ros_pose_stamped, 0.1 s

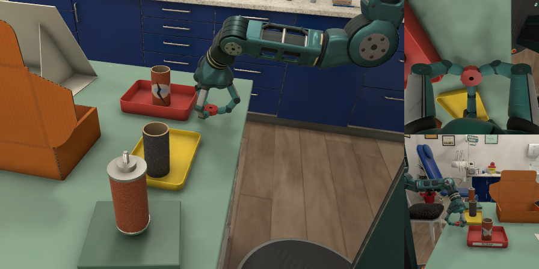R 389 93 878, 2 1 -100, -93 38 -2, 33, tips 0 -26 135, 21 12 136, -21 12 136. Base. Camera -33 720 1320, 48 -67 -56, -80 -60 4
pose: {position: {x: 0.3890, y: 0.0932, z: 0.8782}, orientation: {x: -0.557, y: 0.830, z: -0.003, w: 0.010}}
gripper: {position: 0.0331}
thumb: {thumb_x: 0.0000, thumb_y: -0.0255, thumb_z: 0.1353}
index: {index_x: 0.0212, index_y: 0.0122, index_z: 0.1356}
middle: {middle_x: -0.0213, middle_y: 0.0123, middle_z: 0.1356}
base: {forward: 0.0000, left: 0.0000, turn_left: 0.000}

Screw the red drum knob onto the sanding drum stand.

pose: {position: {x: 0.3658, y: 0.1349, z: 0.9051}, orientation: {x: -0.624, y: 0.781, z: -0.004, w: 0.016}}
gripper: {position: 0.0182}
thumb: {thumb_x: 0.0000, thumb_y: -0.0202, thumb_z: 0.1323}
index: {index_x: 0.0109, index_y: 0.0066, index_z: 0.1297}
middle: {middle_x: -0.0123, middle_y: 0.0069, middle_z: 0.1303}
base: {forward: -0.0001, left: 0.0000, turn_left: 0.000}
